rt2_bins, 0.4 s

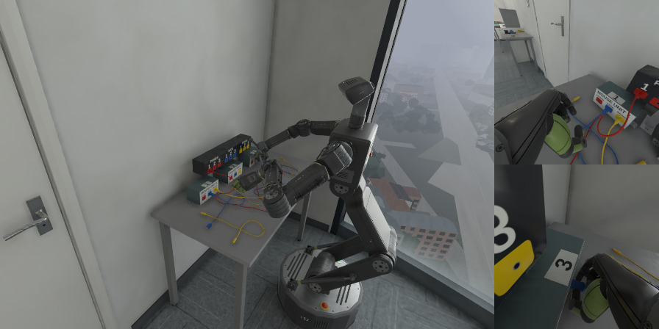R 649 -268 774, 41 -2 -91, -5 -100 0, 6, tips 15 32 106, 18 62 109, 7 45 63, -10 43 56, -22 41 51. L 478 265 899, 61 -22 -76, -35 -94 0, 11, tips 18 -28 107, 18 -66 108, 7 -43 74, -10 -40 66, -21 -39 60. Base. Camera -102 1232 1609, 43 -78 -46, -86 -51 5

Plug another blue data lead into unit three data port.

0 116 128 126 128 128 134 216 130 125 128 127 132 127 128 126 134 128 126 132 128 127 132 128 128 128 128 128 128 225 128 128 128 128 128 128 128 128 128 128 128 128 128 128 128 128 128 128
